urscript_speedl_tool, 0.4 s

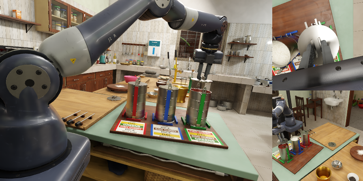R 314 70 737, 4 97 25, 99 -1 -12, 19. Base. Camera 316, 2 22 98, 100 -9 0

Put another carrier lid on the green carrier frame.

speedl(in_tool([-0.014, 0.010, 0.039, 0.00, 0.00, 0.00]), a=5)
rq_move(236)
set_base([0.000, 0.000, 0.000])
